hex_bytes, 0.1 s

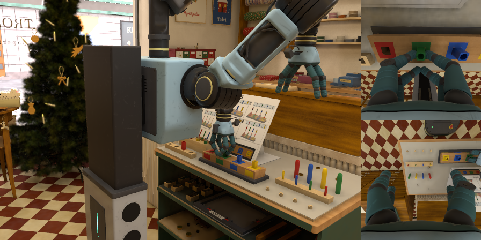R 368 126 953, 0 100 0, -61 0 79, 112, tips 19 -66 131, 19 66 131, -19 66 131, -19 -66 131. L 172 409 1193, 0 100 0, 61 0 -79, 12, tips 19 14 130, 19 -14 131, -19 -7 128, -19 6 128. Base. Camera 481, 0 23 97, 100 -1 0

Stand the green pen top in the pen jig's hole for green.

800800800800800800000800800800800800800800800800800800800800800800800800800DC58008227FF8007E18078007DE801800817801800800800
